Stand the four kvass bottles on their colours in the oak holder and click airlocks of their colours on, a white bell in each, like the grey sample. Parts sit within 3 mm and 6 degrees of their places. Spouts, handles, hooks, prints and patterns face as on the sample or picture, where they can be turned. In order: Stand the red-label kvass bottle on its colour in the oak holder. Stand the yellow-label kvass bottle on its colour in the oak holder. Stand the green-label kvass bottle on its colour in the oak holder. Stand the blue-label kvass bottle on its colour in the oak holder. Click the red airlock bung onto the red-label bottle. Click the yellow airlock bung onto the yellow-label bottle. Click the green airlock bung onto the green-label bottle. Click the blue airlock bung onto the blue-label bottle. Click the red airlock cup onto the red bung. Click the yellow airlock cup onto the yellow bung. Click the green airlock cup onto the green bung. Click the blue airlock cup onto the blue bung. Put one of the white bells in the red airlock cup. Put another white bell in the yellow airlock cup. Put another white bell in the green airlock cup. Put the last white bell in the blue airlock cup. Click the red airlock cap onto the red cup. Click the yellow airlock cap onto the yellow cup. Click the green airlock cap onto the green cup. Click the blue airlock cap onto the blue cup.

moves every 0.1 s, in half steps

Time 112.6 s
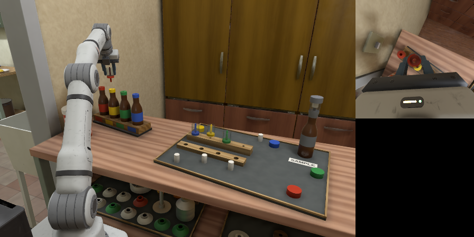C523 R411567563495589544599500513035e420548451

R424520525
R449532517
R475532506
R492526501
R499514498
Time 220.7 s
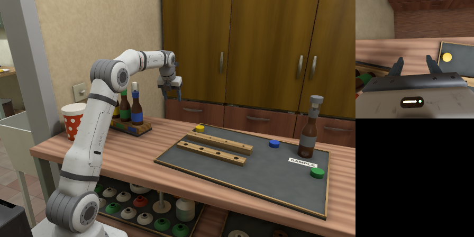C523 R496597543512592537594501467062e449543439

R593544457496516501500
R594546459496516501500
R593548461496516501500
R583554464496516501500
R572556470496514501500
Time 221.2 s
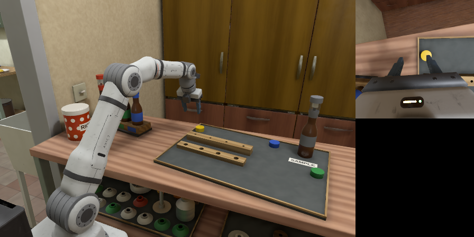C523 R517608534515594532589501455062e459546439

R552556479
R533552485497504499500
R515540493
R505526496
R500512500
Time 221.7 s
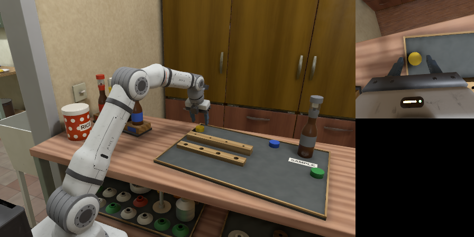C523 R527621530517594529587500450062e463549440

hold
hold
hold
R499510498
R497524499
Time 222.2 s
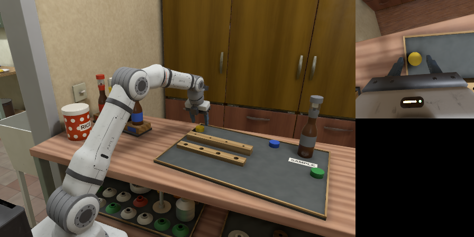C523 R527623530517594529587500450062e463549440

R498532501
R498532501
R500524500
R499516498
hold
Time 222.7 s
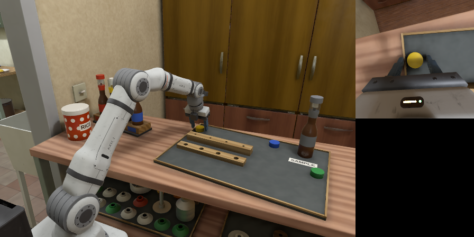C523 R527629530517594529587500450062e464550441

hold
R500504500500500500460
R500504500500500500460
R500504500500500500460
R503504497498500501460
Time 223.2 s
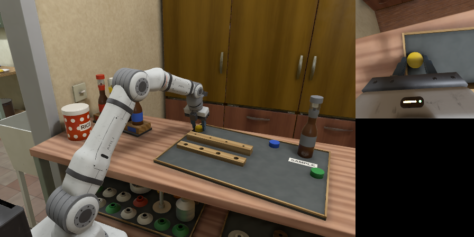C523 R526629530517594530587501450042e464550441

R505504496498500501460
R504504499500500500490
R500504500499500498490
R500504500499500498490
R500504500498500501500
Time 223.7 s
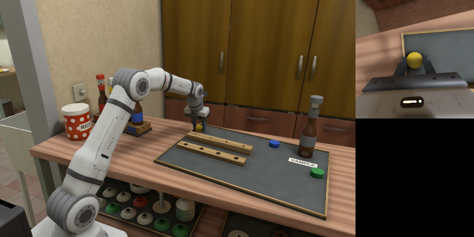C523 R527629530517594530587500450042e464550441

hold
hold
hold
hold
R500482500
R497460503
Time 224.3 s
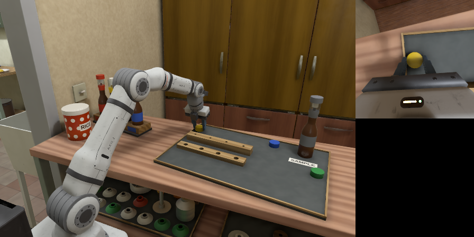C523 R527629530517594529587500450042e464550441

R485432507
R470418510
R447412519500494500500
R428418526500486500500
R414428532500484500500
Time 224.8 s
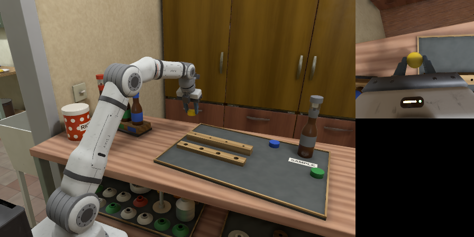C523 R517609534516594530589500454042e458546439

R406438535500484500500
R401442539500484500500
R400446541501482502500
R400448543501482502500
R402448542500484500500
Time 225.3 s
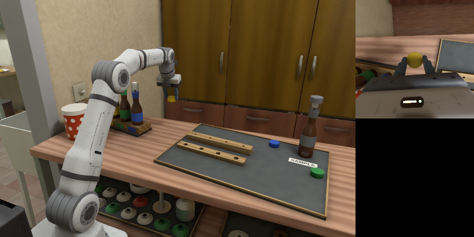C523 R492594543511594532595500468042e448544441

R400448541500484500500
R399448539501484502500
R400448537501484502500
R400448535500484500500
R396448530500484500500
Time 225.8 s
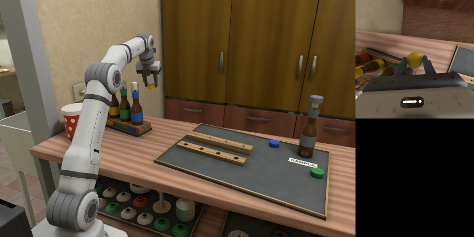C523 R466581553506594533598500481042e440546447

R397448525500484500500
R397448519501482502500
R395448513501482502500
R392450506500484500500
R391452496502484499500
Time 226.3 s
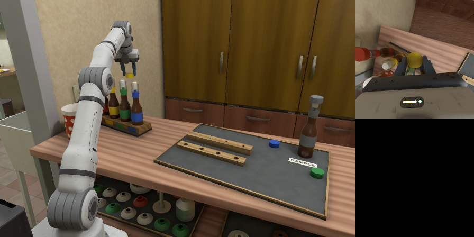C523 R439567558501594534600500496042e431551454

R398460489500484500500
R405470485501484502500
R423496489
R442516491
R470524493
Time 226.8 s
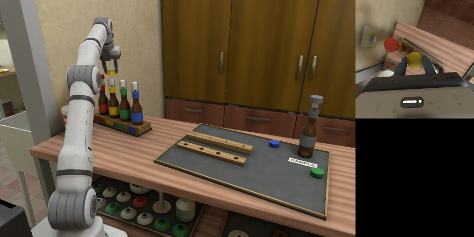C523 R416564555498594534600500506042e422549452

R491522497500500500500
R500516500
hold
hold
hold
R500502500
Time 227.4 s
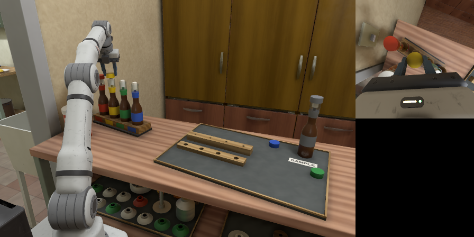C523 R416566555498594534600500506042e422547450

R499506503
R499512503
R500518500
R500522500
R500526500
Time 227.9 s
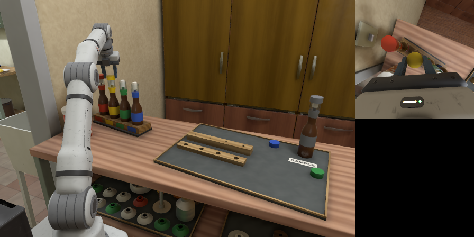C523 R416570555498594534600500506042e422546448

R501528502
R501536502
R500544506
R499550509
hold
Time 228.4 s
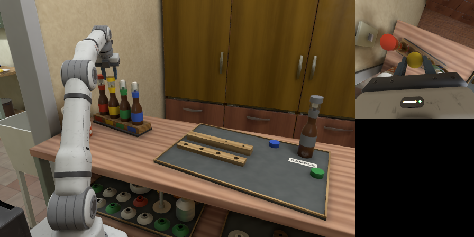C523 R416571555498593537600500506042e422543445

hold
hold
hold
hold
R499530509
R501512508
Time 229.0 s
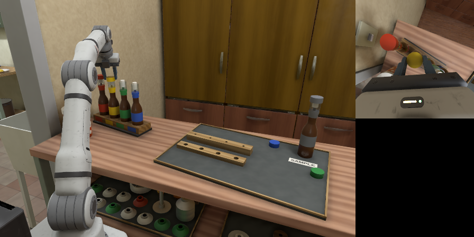C523 R416571555498593536600500506042e422544446

R500504506
R501498504
R500496500
hold
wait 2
R499496498500500500520
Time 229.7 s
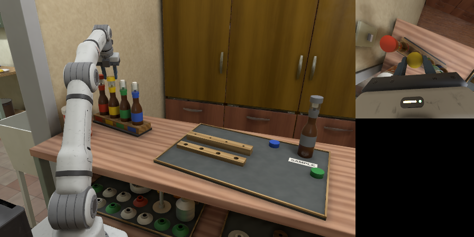C523 R416571555498594534600500506042e422546448

hold
R500498500
hold
hold
hold
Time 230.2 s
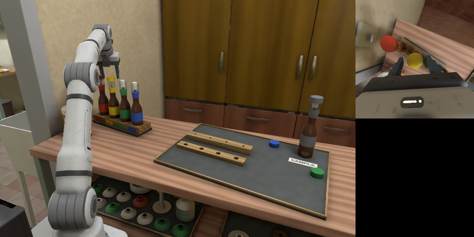C523 R416570556498594534600500506062e422546449

hold
hold
hold
hold
hold
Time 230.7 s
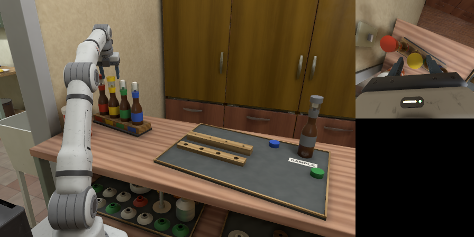C523 R416570556498594534600500506062e422546449

R501480497
R506460498
R532454496
R563464494
R594482490502504499500
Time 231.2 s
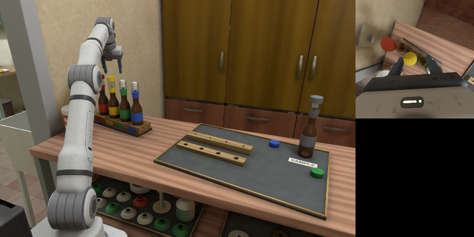C523 R422563555498594534600500506062e424548452

R609500485502510499500
R614514482502514499500
R613520480502514499500
R614524475502512499500
R612522470502512499500
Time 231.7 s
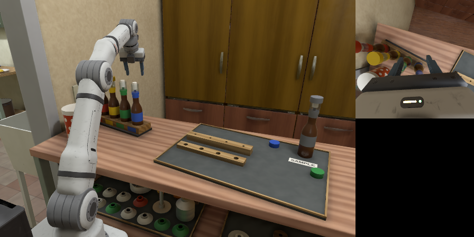C523 R450566550501594535600500496062e435543444

R611522466502514499500
R608524465502514499500
R607524461502514499500
R605524455502514499500
R604524451501514497500
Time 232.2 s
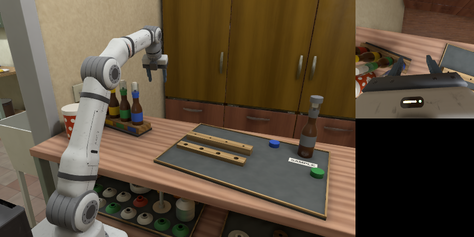C523 R478572541505593537599501484062e443539435

R603524449501512497500
R601526448502512499500
R600524444502514499500
R598524440502514499500
R598524439501514497500
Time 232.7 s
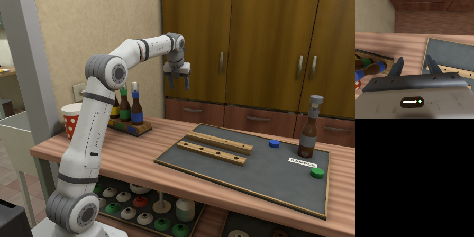C523 R504579527510592537596500473062e449537428

R598526439501514497500
R595524437502512499500
R592524434502512499500
R593524432502514499500
R591524430501514497500
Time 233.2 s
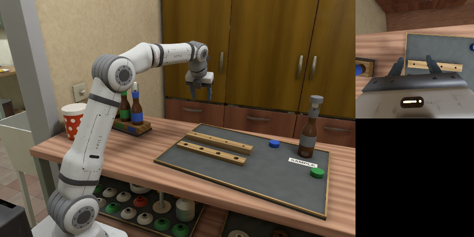C523 R529585510515591538592501462062e456537422

R591524430501514497500
R590526428501514497500
R590526427502512499500
R590526427502512499500
R590524427501514497500
